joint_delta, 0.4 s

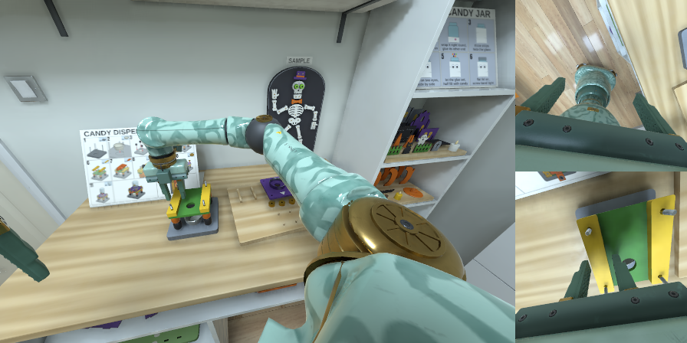R joints 110 43 -101 73 131 -106 111, 598 -319 114, -1 0 -100, -75 -66 0, 36. L joints 140 15 -100 98 161 -105 111, 413 18 285, 0 0 -100, 0 -100 0, 110. Torso joints 262. Base. Head -60 32. Camera 144 -78 479, 43 -73 -53, -86 -51 0

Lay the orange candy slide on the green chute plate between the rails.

R549647494674515461525503 L500501500500500500500500 B500500500
